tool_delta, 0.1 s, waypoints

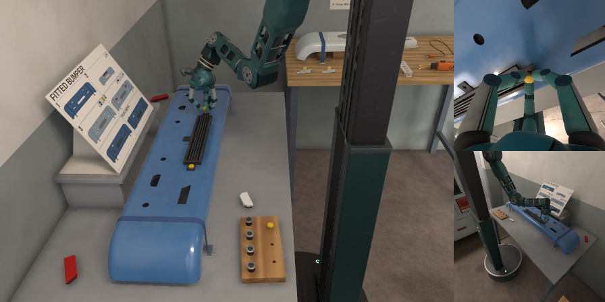R -122 693 1322, -2 100 -1, 91 3 41, 12, tips 0 -15 152, 12 7 152, -12 7 152. Base. Camera 845, -3 56 83, 100 6 0

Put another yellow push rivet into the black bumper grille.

R500500504500500500488t500512494i486490491m515490490 B500500500
